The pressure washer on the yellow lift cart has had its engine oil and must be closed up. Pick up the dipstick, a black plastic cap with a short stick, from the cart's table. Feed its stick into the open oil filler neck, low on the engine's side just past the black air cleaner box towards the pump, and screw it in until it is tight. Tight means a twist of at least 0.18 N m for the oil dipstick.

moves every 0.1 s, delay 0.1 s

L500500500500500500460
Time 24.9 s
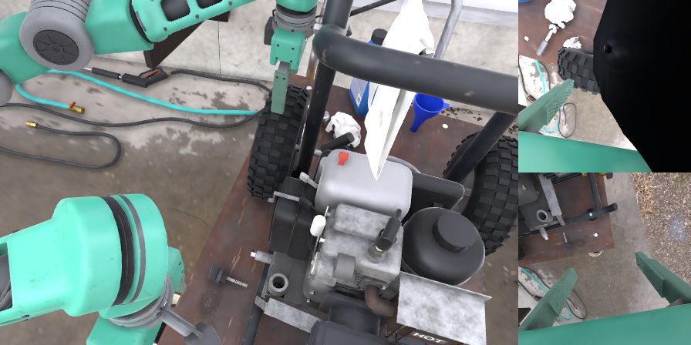C555 R476635279500600500473500404104e388606268 L519632388500600500473500404104e429597380

L493500501500503499460
L482499502500509499460e481509499
L470501501501516498500
L464504500502522497500
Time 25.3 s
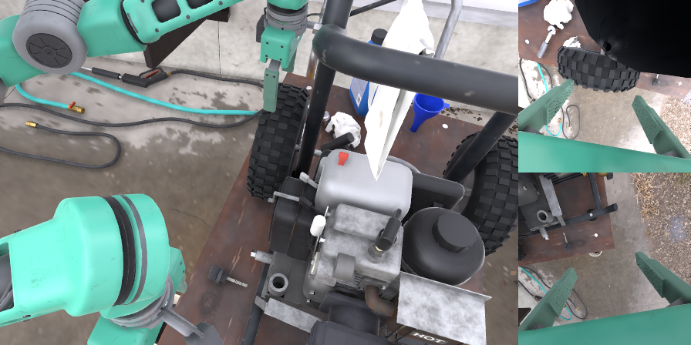C555 R476635279500600500473500404104e388606268 L513632389502600500462501408100e423601380

L461506499502526496460
L460511497502531496460
L459515494504535495467
L460522490505539495500
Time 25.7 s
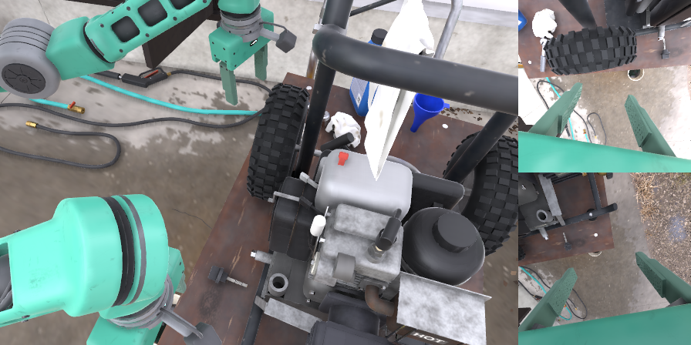C555 R476635279500600500473500404104e388606268 L497636388511599501427509432065e407616379

L461528487507542495500
L465534485508543495500
L469538483509544495500
L474541482510543495500
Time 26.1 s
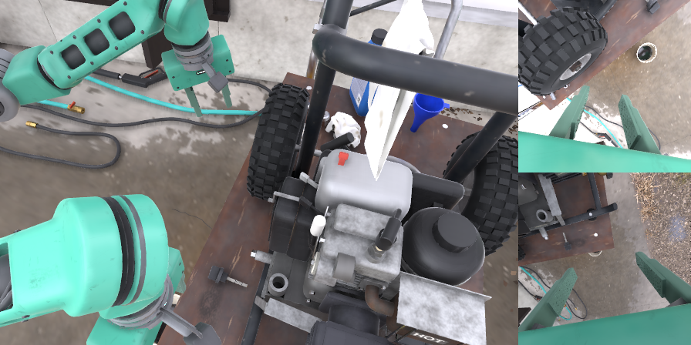C555 R476635278500600500473500404104e388606268 L484647383519598503404519478050e390625377

L478543482512543495500
L482546481513543495500
L485547481513542495500
L488549482514541495500
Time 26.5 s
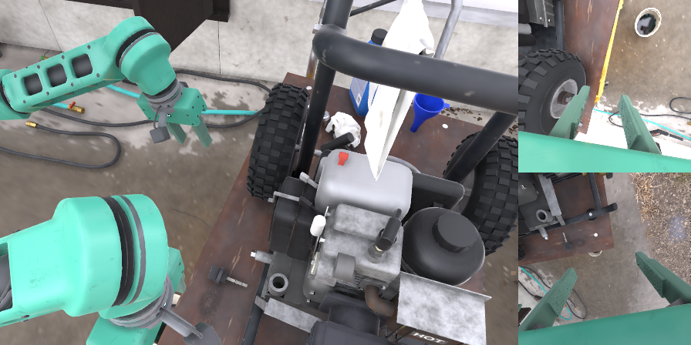C555 R476635278500600500473500404104e388606268 L475667375530595505416525548050e365635377

L491550483516541495500
L494553484517541495500
L498553486518541495500
L499548488517536496500
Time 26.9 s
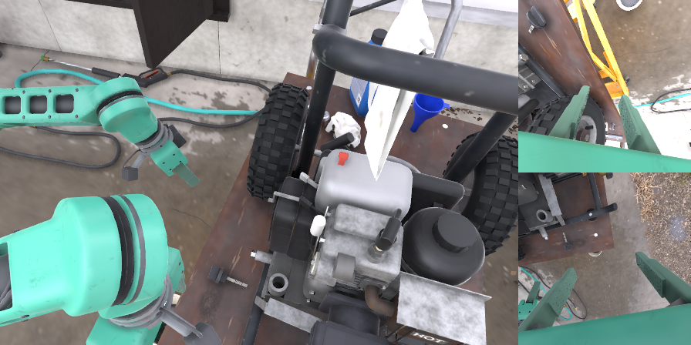C555 R476635278500600500473500404104e388606268 L472688369540591506459512590050e353637381

L501537492514527496500
L501524495509517497500
L501511498504508498500
Le500519499
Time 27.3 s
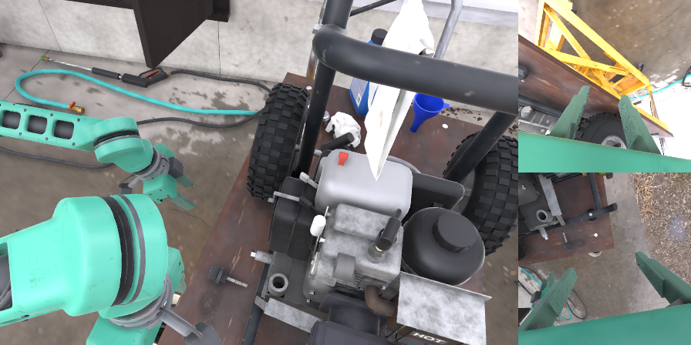C555 R476635278500600500473500404104e388606268 L472699366546589507486500599050e351638383

hold
Le501518499
Le501520499
hold
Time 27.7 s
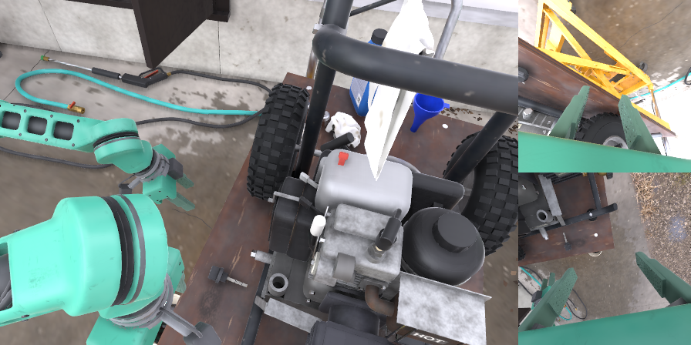C555 R476635279500600500473500404104e388606268 L472699366546588507486500599050e350639383

hold
B500500499
B499501491
B499503477
B498505461
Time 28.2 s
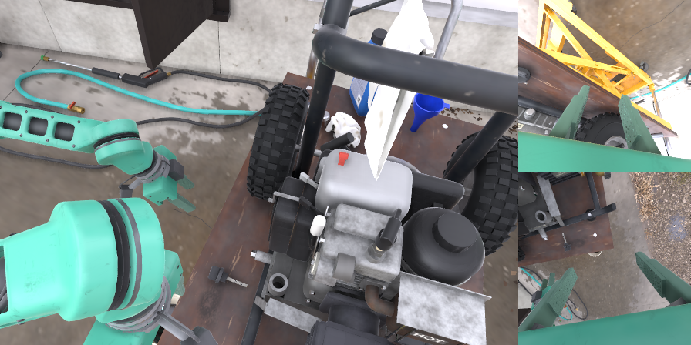C555 R475635276500600500470500405104e387606268 L473699363546588505489500599050e352639384

B497506448
B496507437
B496508431
B496509430
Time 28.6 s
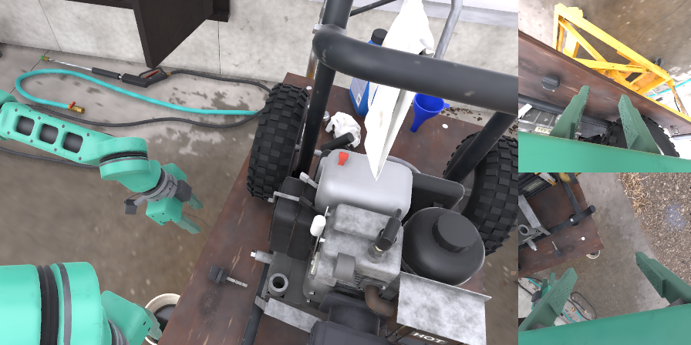C555 R464635260500600500453500412104e377606268 L479699347546589497506500600050e364639388

B496508433
B496507441
B497506452
B498504466
